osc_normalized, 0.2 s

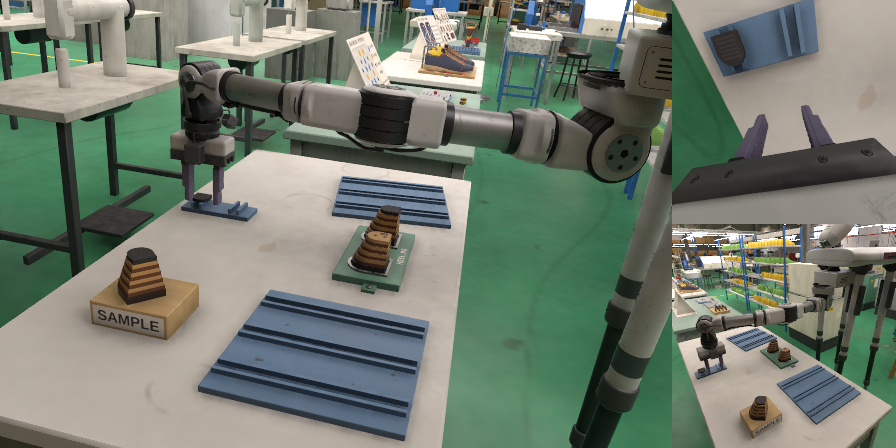R 930 91 70, 0 -1 -100, -99 -11 0, 48. Base. Camera 337 1039 494, 29 -87 -39, -93 -35 8

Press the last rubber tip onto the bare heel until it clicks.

[0.000, 0.000, 0.000, 0.000, 0.000, 0.000, 0.13, 0.119, -0.167, 0.000]
